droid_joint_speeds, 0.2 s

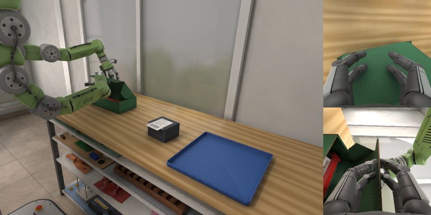R joints -4 -8 33 72 103 -59 -69, 612 36 203, 58 82 4, -6 0 100, 0, tips 19 -3 144, 18 9 146, -18 5 146, -18 -8 146. L joints -6 47 26 29 50 -104 121, 732 51 155, 21 -32 -92, -20 -94 28, 50, tips 19 33 147, 18 -33 147, -18 -33 147, -18 33 147. Torso joints 732. Base. Camera -180 -1052 508, 75 56 -36, 61 -79 3

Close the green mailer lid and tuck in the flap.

[0.01, 0.31, -0.50, -0.17, 0.83, -0.13, -1.28, 1.00, 0.000, 0.000, 0.000, 0.000, 0.000, 0.000, 0.000, 0.000, 0.000, 0.000, 0.000, 0.000, 0.00, 0.01, -0.01, 0.00, 0.00, 0.01, 0.00, 0.60, 0.000, 0.000, 0.000, 0.000, 0.000, 0.000, 0.000, 0.000, 0.000, 0.000, 0.000, 0.000, 0.000, 0.000, 0.000, 0.00]
